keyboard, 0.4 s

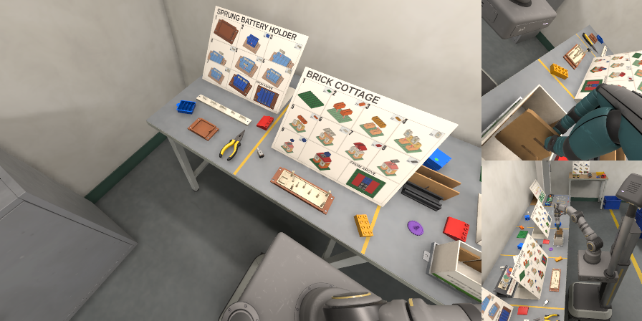R 635 519 23, 0 100 0, -83 0 56, 0, tips 13 32 104, 14 44 106, 5 37 55. Base. Head 35 58. Camera 1463, 0 85 53, 100 0 0

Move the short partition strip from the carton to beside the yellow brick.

> a14 r8 s15
